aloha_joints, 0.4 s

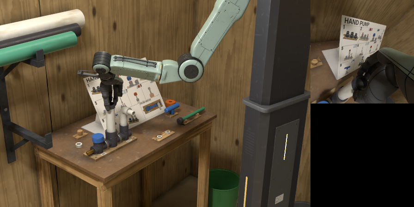R joints -57 23 78 -38 -109 96, 468 371 992, 0 -1 -100, 65 -76 1, 37, tips 19 27 149, 31 83 150, 8 83 150, -14 51 67. Torso joints 835. Base. Camera -1163 1301 1801, 75 -53 -40, -58 -81 0
[-0.997, 0.410, 1.355, -0.661, -1.899, 1.677, 0.32, 0.019, 0.027, 0.149, 0.031, 0.083, 0.150, 0.008, 0.083, 0.150, -0.014, 0.051, 0.067, 0.835, 0.000, 0.000, 0.000]

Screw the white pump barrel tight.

[-0.998, 0.367, 1.423, -0.670, -1.838, 1.554, 0.35, 0.019, 0.024, 0.149, 0.031, 0.086, 0.150, 0.008, 0.086, 0.150, -0.014, 0.051, 0.067, 0.835, 0.000, 0.000, 0.000]
